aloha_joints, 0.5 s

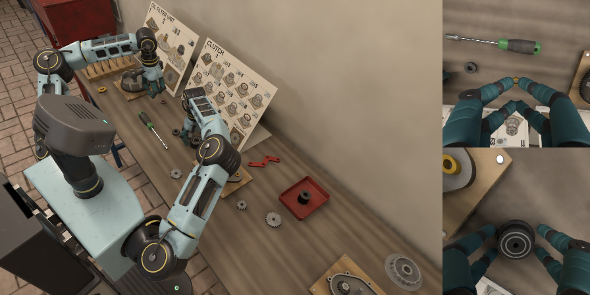R joints 114 -7 -115 64 -57 78 118, 489 74 24, 0 -1 -100, -55 84 -1, 54, tips 19 -35 131, 19 35 131, -19 35 131, -19 -35 131. L joints 135 52 -122 89 -64 96 116, 488 302 141, 0 0 -100, 10 99 0, 4, tips 18 9 131, 19 -11 131, -19 -5 130, -19 5 130. Torso joints 568. Base. Camera -21 -451 850, 51 40 -76, 66 -75 5
[2.352, 0.901, -2.121, 1.560, -1.124, 1.674, 2.020, 0.04, 0.018, 0.009, 0.131, 0.019, -0.011, 0.131, -0.019, -0.005, 0.130, -0.019, 0.005, 0.130, 1.982, -0.116, -2.003, 1.112, -0.987, 1.364, 2.066, 0.48, 0.019, -0.035, 0.131, 0.019, 0.035, 0.131, -0.019, 0.035, 0.131, -0.019, -0.035, 0.131, 0.568, 0.000, 0.000, 0.000]

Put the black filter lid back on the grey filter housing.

[2.352, 0.900, -2.121, 1.559, -1.124, 1.674, 2.020, 0.00, 0.018, -0.005, 0.125, 0.017, 0.011, 0.119, -0.019, 0.013, 0.118, -0.019, -0.014, 0.118, 1.981, -0.117, -2.004, 1.111, -0.988, 1.362, 2.067, 0.36, 0.019, -0.027, 0.131, 0.019, 0.027, 0.131, -0.019, 0.027, 0.131, -0.019, -0.026, 0.132, 0.568, 0.000, 0.000, 0.000]
